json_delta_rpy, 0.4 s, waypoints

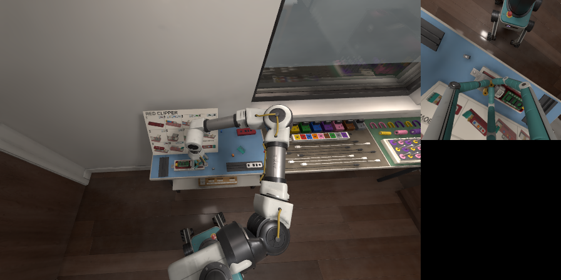R 480 -106 57, 1 1 -100, 28 96 1, 7, tips 0 -9 199, 10 4 200, -8 6 198. Base. Head -22 60. Camera 100 -33 1011, 46 -19 -87, -38 -92 0

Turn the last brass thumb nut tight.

{"arm": {"position": {"x": 0.6, "y": 0.5, "z": -0.3}, "rotation": {"roll": 0.1, "pitch": -0.1, "yaw": 0.2}, "grip": 0.05, "thumb": {"thumb_x": 0.0, "thumb_y": -2.0, "thumb_z": 0.1}, "index": {"index_x": 1.5, "index_y": 0.8, "index_z": 0.1}, "middle": {"middle_x": -1.7, "middle_y": 0.6, "middle_z": 0.2}}, "base": {"forward": -0.2, "left": 0.0, "turn_left": 0.0}}
